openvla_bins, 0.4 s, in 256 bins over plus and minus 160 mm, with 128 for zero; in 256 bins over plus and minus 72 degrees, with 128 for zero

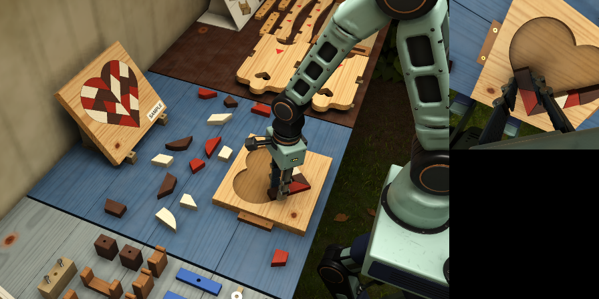R 139 98 1147, -1 70 71, -36 -67 65, 31. Base. Camera 1735, 1 -70 -71

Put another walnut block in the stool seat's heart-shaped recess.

128 128 128 127 128 128 84 128 128 128
